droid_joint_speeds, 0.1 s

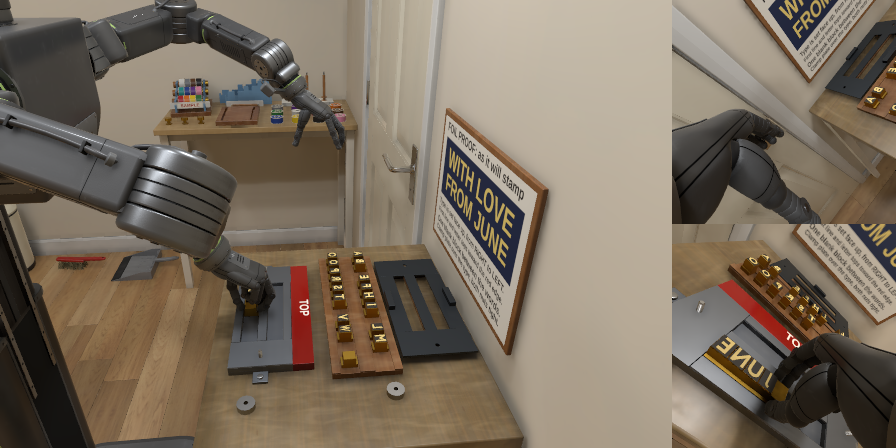R joints 81 27 -128 126 21 -80 123, 383 -69 28, -1 1 -100, 100 -1 -1, 21, tips 12 22 105, 19 56 105, 5 55 105, -8 35 47, -18 35 43. L joints 113 66 -122 113 70 -45 42, 529 264 213, 0 0 -100, -97 26 0, 81, tips 13 10 103, 18 -89 104, 3 -90 105, -11 -90 102, -24 -88 86. Torso joints 855. Base. Camera 462 -766 555, 9 88 -47, 99 -11 0

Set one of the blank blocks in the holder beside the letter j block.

[0.00, 0.00, 0.00, 0.00, 0.00, 0.00, 0.00, 0.52, 0.000, 0.000, 0.000, 0.000, 0.018, -0.005, 0.000, 0.015, -0.006, 0.000, -0.003, 0.018, 0.000, -0.010, 0.017, 0.00, 0.00, 0.00, 0.00, 0.00, 0.00, 0.00, 0.00, 0.000, 0.000, 0.000, 0.000, 0.000, 0.000, 0.000, 0.000, 0.000, 0.000, 0.000, 0.000, 0.000, 0.000, 0.000, 0.000, 0.000, 0.000, 0.00]
